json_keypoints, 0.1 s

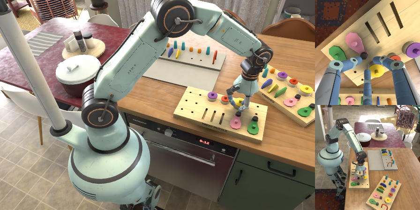R 348 -421 1010, -4 2 -100, 88 47 -3, 32, tips 0 -24 147, 21 12 146, -21 12 146. Base. Camera -344 -430 1690, 59 35 -73, 45 -89 -6
{"arm": {"points": [352.8, -423.0, 1129.6, 325.1, -433.2, 1010.4, 370.8, -409.0, 1008.9], "thumb": [0.0, -24.1, 146.5], "index": [20.5, 11.8, 146.4], "middle": [-20.6, 11.8, 146.4]}, "base": [0.0, 0.0, 0.000]}

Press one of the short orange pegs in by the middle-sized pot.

{"arm": {"points": [386.8, -394.1, 1147.1, 360.4, -406.6, 1027.7, 406.2, -380.2, 1026.6], "thumb": [0.0, -24.6, 146.4], "index": [21.0, 11.9, 146.5], "middle": [-21.0, 11.9, 146.5]}, "base": [0.1, 0.0, 0.000]}
